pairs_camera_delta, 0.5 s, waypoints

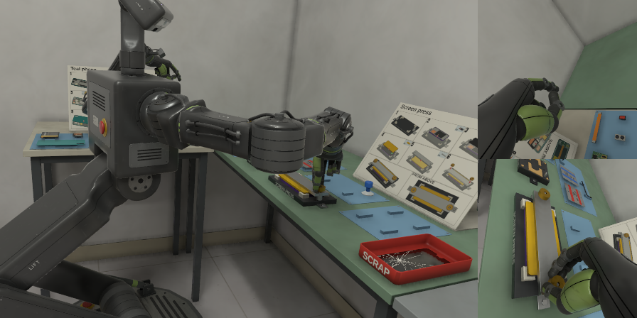R 220 74 1054, -5 96 27, 18 -26 95, 11, tips 23 35 123, 24 58 123, 6 65 124, -10 40 60, -21 40 55. L -295 -309 1577, 9 83 56, -51 52 -68, 0, tips 33 -78 94, 29 -110 121, 5 -40 64, -10 -37 59, -22 -38 55. Base. Camera 403, 8 -96 -28

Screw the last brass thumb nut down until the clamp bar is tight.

R: position x=+2 y=-2 z=+1 rotation rx=-1.8 ry=+47.3 rz=+13.4 grip=-10 thumb thumb_x=-11 thumb_y=+7 thumb_z=-2 index index_x=-1 index_y=+2 index_z=+0 middle middle_x=+0 middle_y=-6 middle_z=-1 ring ring_x=+0 ring_y=+1 ring_z=-4 little little_x=+0 little_y=+0 little_z=-3 | L: position x=+0 y=+0 z=+1 thumb thumb_x=+0 thumb_y=+0 thumb_z=+1 index index_x=+0 index_y=+0 index_z=+0 middle middle_x=+0 middle_y=+0 middle_z=+0 ring ring_x=+0 ring_y=+0 ring_z=+0 little little_x=+0 little_y=+0 little_z=+0 | base forward=+0 left=+0 turn_left=+0.0
